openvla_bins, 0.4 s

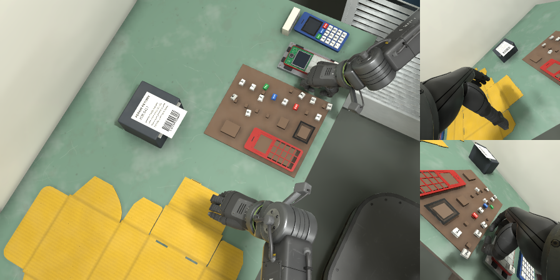R 262 -116 1245, 8 29 95, -93 -33 18, 4, tips 14 27 90, 15 52 91, 6 36 62, -8 34 55, -18 33 50. L 63 138 1002, 10 30 95, 88 43 -22, 81, tips 13 10 103, 18 -89 104, 3 -90 105, -11 -90 102, -24 -88 86. Camera 2010, -9 -30 -95

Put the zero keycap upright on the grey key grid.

126 134 134 129 126 128 13 128 128 128 128 128 128 128 128 128 128 128 128 128 128 128 128 128 128 128 128 128 255 128 128 128 128 128 128 128 128 128 128 128 128 128 128 128
